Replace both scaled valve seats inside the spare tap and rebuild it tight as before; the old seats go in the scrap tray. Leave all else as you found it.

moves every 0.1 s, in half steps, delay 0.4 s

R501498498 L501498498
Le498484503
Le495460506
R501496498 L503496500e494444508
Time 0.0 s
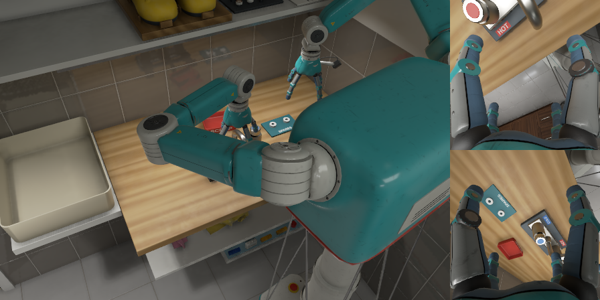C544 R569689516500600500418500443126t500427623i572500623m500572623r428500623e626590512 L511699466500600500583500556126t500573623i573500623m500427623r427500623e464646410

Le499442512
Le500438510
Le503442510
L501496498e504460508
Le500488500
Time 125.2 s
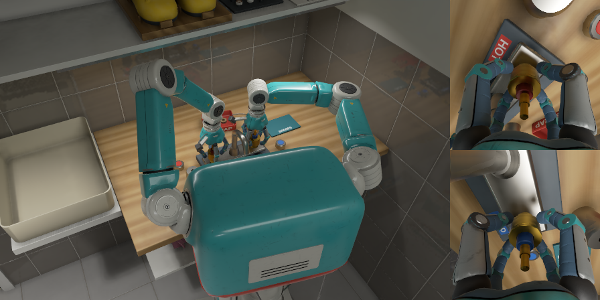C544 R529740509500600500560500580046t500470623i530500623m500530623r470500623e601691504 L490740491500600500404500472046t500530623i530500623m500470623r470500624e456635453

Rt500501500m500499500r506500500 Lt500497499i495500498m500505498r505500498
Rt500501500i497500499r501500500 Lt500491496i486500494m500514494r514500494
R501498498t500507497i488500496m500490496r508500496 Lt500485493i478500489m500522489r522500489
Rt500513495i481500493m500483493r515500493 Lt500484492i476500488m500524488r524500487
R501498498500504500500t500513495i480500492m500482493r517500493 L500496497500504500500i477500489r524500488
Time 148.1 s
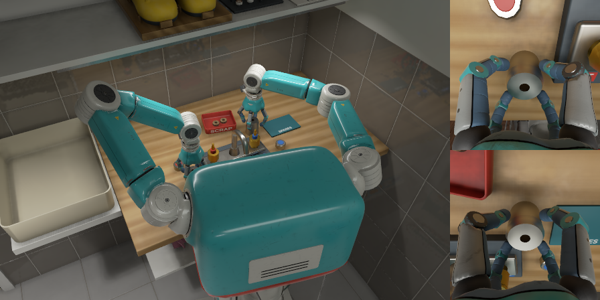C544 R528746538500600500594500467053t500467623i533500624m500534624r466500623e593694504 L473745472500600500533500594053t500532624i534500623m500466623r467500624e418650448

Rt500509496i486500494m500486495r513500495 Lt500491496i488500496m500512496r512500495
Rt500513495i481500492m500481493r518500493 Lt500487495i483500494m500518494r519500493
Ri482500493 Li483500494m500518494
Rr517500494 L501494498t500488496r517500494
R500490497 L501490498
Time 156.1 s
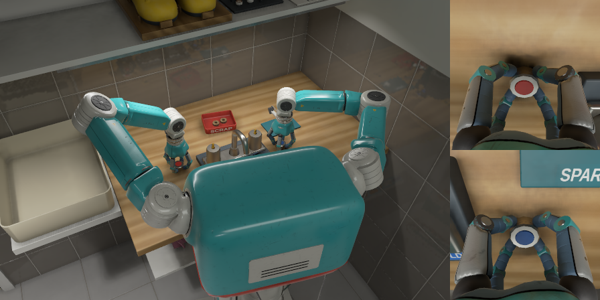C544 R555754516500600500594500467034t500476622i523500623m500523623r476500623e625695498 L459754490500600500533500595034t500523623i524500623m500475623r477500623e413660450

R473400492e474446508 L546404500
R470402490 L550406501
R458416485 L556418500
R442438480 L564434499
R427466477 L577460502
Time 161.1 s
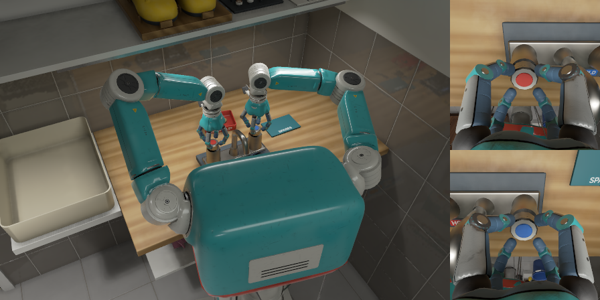C544 R530722509500600500594500467047t500470622i529500622m500530623r470500622e602678503 L491722490500600500532500595047t500530622i530500623m500470623r471500622e432643452

R525470494 L488470476t500501500
R511484499 L494484488
L500494497
hold
hold
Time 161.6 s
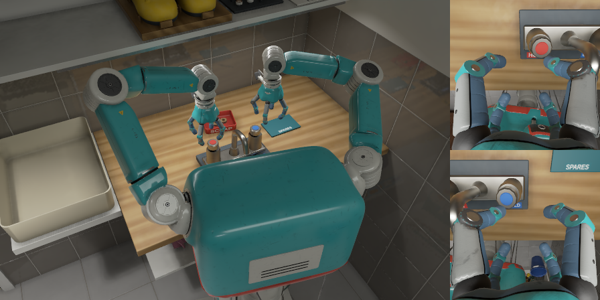C544 R540706506500600500594500467069t500458623i541500623m500541623r459500623e611667499 L485706480500600500533500594069t500541623i541500623m500459623r459500623e426636441

hold
hold
hold
hold
hold
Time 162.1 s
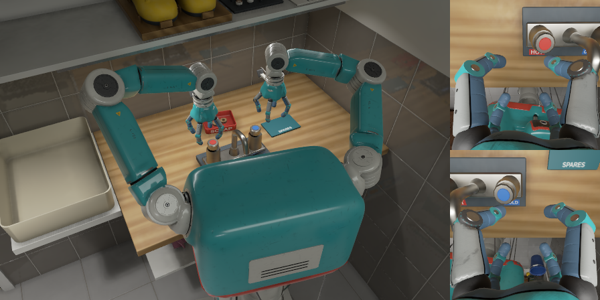C544 R541706507500600500594500467069t500458623i541500623m500541623r459500623e611667499 L485706480500600500533500594070t500542623i541500623m500459623r459500623e426636441

hold
hold
hold
hold
hold
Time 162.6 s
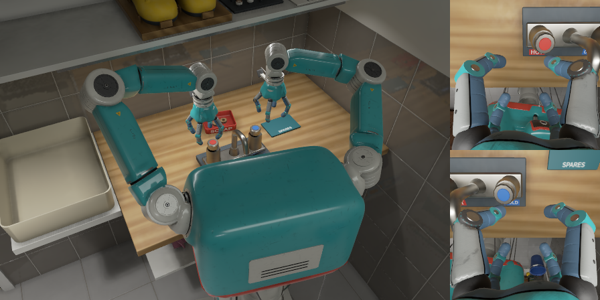C544 R541706507500600500594500467069t500458623i541500623m500541623r459500623e611667499 L485706480500600500533500594070t500542623i541500623m500459623r459500623e426636441

done
